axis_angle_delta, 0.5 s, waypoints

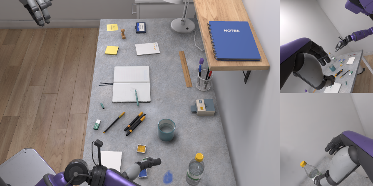R 545 -788 941, 90 -25 -36, -26 -96 2, 120, tips 26 8 218, 36 155 220, 7 155 220, -22 156 213, -48 159 190. L 644 112 1162, -5 -53 -85, 8 84 -53, 60, tips 27 -39 217, 41 -125 220, 11 -125 219, -18 -70 116, -37 -69 104. Camera 137 -1058 1995, 46 46 -76, 70 -71 -1

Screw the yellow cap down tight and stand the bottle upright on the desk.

done
